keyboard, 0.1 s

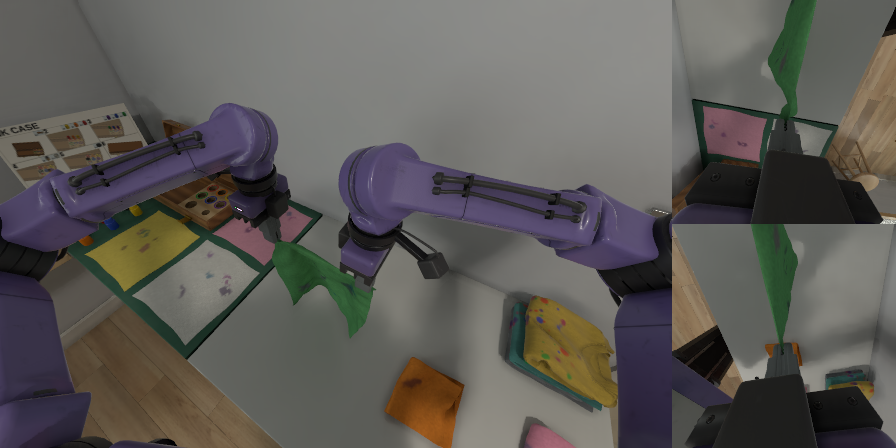R 50 374 227, 0 100 1, 52 0 85, 2. L -129 375 336, 1 100 1, -52 1 -85, 2. Base. Head 6 46. Camera 1454, 0 72 70, 100 0 0

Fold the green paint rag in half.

R> a9 r1 s15 x2 L> a9 r1 s15 x2
